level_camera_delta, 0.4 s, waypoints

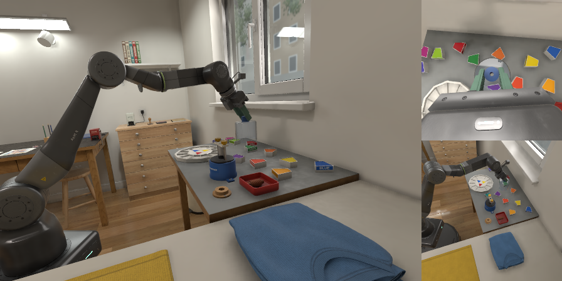R 140 93 859, 50 81 30, 51 0 -86, 31. Camera 280, -2 21 98, 100 8 0

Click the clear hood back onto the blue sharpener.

R421425386500511500469
